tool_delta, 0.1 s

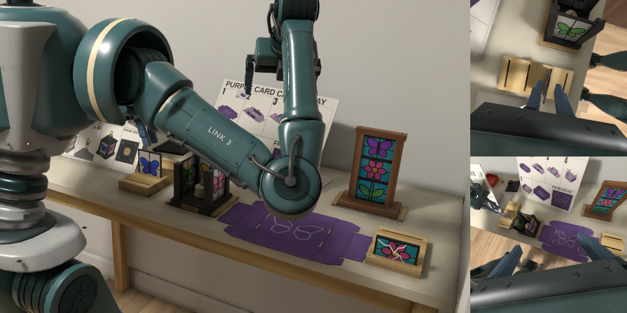R 96 186 913, -3 77 64, 100 1 3, 110. L -224 416 1226, 27 95 -14, -45 0 -89, 24. Base. Camera 1352, 2 35 94, 100 -5 0

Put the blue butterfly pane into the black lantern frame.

L494500517500499500500 B500500500
